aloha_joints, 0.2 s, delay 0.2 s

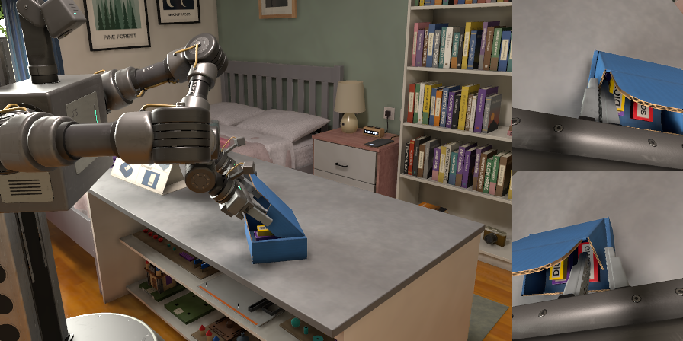R joints 96 21 -109 119 -59 -49 -9, 574 -79 735, 70 24 -67, 22 -97 -11, 22. L joints 111 -5 -129 119 -74 -37 42, 555 93 735, 73 8 -68, 11 -99 -1, 1. Torso joints 506. Base. Camera 564 -1148 1209, -1 95 -31, 100 0 -3
[1.945, -0.086, -2.258, 2.069, -1.292, -0.640, 0.732, 0.01, 1.680, 0.368, -1.899, 2.080, -1.036, -0.858, -0.165, 0.20, 0.506, 0.000, 0.000, 0.000]

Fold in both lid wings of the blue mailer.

[1.943, -0.078, -2.255, 2.065, -1.282, -0.639, 0.718, 0.00, 1.777, 0.359, -1.901, 2.236, -1.193, -0.834, 0.075, 0.20, 0.505, 0.000, 0.000, 0.000]
